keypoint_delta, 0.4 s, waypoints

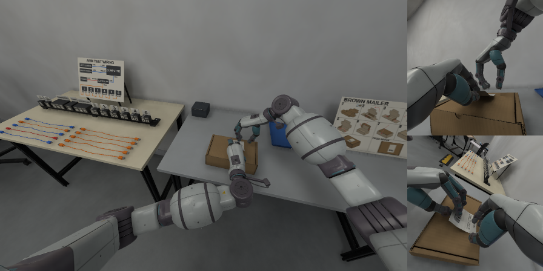R 219 531 572, -3 100 1, -91 -3 42, 30, tips 21 33 153, 30 83 155, 6 83 155. L 168 541 509, 21 55 81, 32 74 -59, 2, tips 20 -49 153, 30 -66 154, 5 -76 153. Base. Camera 656, 0 66 75, 100 0 0

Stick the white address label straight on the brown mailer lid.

R468509511505500498497500502t500500500i500500500m500500500 L500501500507518485492481515t502516500i500489501m500492501 B500500500
